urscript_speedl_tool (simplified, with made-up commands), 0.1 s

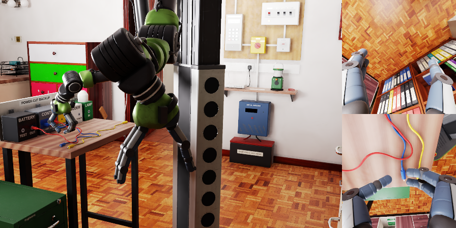R -466 408 1568, 4 100 -1, 93 -4 -37, 27, tips 0 -22 129, 12 22 130, -12 21 130. L -27 254 697, 0 100 0, 93 0 37, 126, tips 0 75 145, 12 -74 147, -12 -74 147. Base. Camera 1261, 0 20 98, 100 -1 0

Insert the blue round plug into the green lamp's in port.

right: speedl(in_tool([-0.029, 0.011, 0.041, -0.01, -0.02, -0.10]), a=5)
right: rq_move(200)
right: set_thumb([0.000, 0.000, 0.000])
right: set_index([0.000, 0.000, 0.000])
right: set_middle([0.000, 0.000, 0.000])
left: speedl(in_tool([0.000, 0.000, 0.000, 0.00, 0.00, 0.00]), a=5)
left: rq_move(0)
left: set_thumb([0.000, 0.000, 0.000])
left: set_index([0.000, 0.000, 0.000])
left: set_middle([0.000, 0.000, 0.000])
set_base([0.000, 0.000, 0.00])
